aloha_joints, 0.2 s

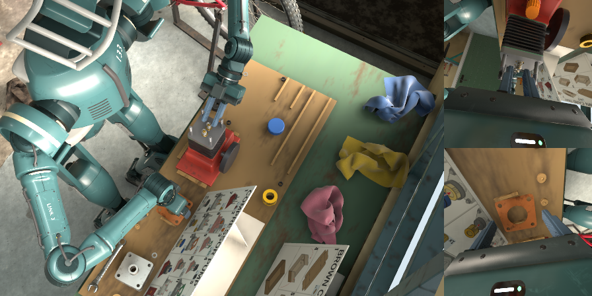R joints 78 45 -101 123 -108 70 -4, 349 -122 53, 2 14 -99, -99 11 -1, 96. L joints 103 66 -111 127 123 -41 131, 353 102 210, -1 -74 -67, 100 -2 0, 21. Torso joints 385. Base. Camera 750 -527 1696, -20 35 -91, 87 48 -1
[1.795, 1.144, -1.938, 2.216, 2.155, -0.719, 2.288, 0.19, 1.353, 0.788, -1.765, 2.141, -1.893, 1.228, -0.063, 0.87, 0.385, 0.000, 0.000, 0.000]

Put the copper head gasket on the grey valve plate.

[1.854, 1.193, -1.899, 2.214, 2.219, -0.811, 2.283, 0.19, 1.317, 0.768, -1.785, 2.105, -1.933, 1.198, -0.065, 0.87, 0.385, 0.000, 0.000, 0.000]
